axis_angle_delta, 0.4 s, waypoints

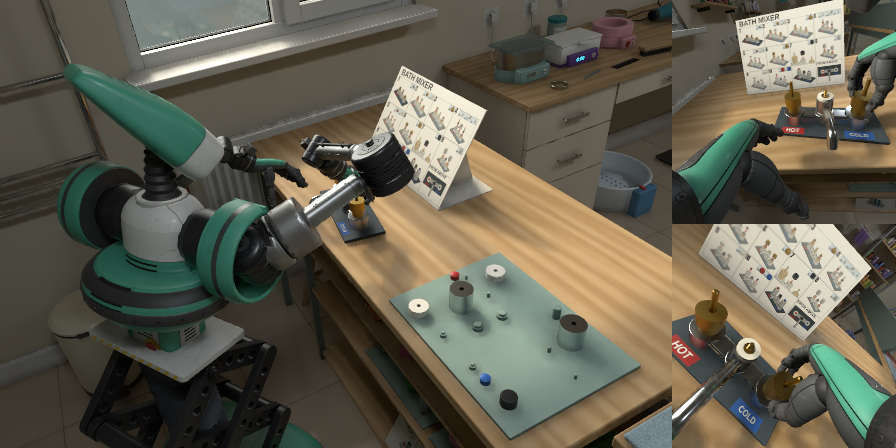R 547 -158 86, -1 1 -100, 86 -51 -1, 41, tips 15 19 124, 24 74 125, 6 75 125, -9 42 57, -22 41 51. L 529 54 73, -6 -46 -89, -97 23 -5, 96, tips 15 12 123, 21 -106 124, 4 -106 125, -13 -107 122, -28 -104 102. Base. Camera -527 -834 927, 67 47 -58, 51 -85 -10

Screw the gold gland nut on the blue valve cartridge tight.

right position: 0.0 0.0 0.0; rotation: 0.01 -0.01 1.00 50.1; gripper: 4.2; thumb: 0.0 -0.1 0.0; index: 0.0 0.0 0.0; middle: 0.0 0.1 0.0; ring: -0.1 -0.1 0.6; little: 0.0 -0.1 0.4
left position: 0.0 0.0 0.0; rotation: -0.22 0.83 0.52 0.8
base: 0.0 0.0 0.0
